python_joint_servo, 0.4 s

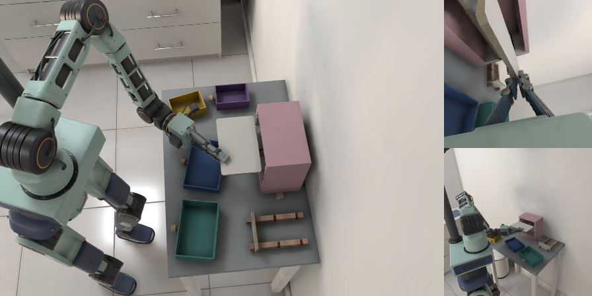R joints -92 77 -24 115 -77 65 94, 433 219 945, 94 -35 0, 0 1 100, 5. Torso joints 439. Base. Camera 591 -282 2073, -13 42 -90, 96 28 -1
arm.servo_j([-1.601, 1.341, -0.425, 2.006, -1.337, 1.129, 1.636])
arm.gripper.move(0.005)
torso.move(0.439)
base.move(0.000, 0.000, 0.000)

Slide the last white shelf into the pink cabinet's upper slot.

arm.servo_j([-1.568, 1.342, -0.449, 1.968, -1.363, 1.109, 1.616])
arm.gripper.move(0.000)
